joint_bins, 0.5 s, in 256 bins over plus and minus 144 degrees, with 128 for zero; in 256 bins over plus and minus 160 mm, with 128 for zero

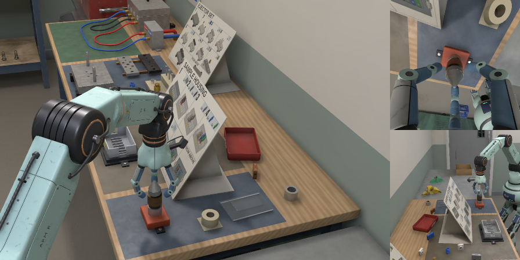R joints -11 30 75 -2 66 152, 552 111 959, -1 0 -100, -77 -64 0, 58, tips 0 -37 147, 32 18 147, -32 18 147. Torso joints 215. Base. Camera -271 -553 1784, 71 47 -52, 57 -82 3

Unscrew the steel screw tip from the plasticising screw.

128 128 128 128 128 128 81 128 134 128 123 125 128 134 125 128 128 128 128 128
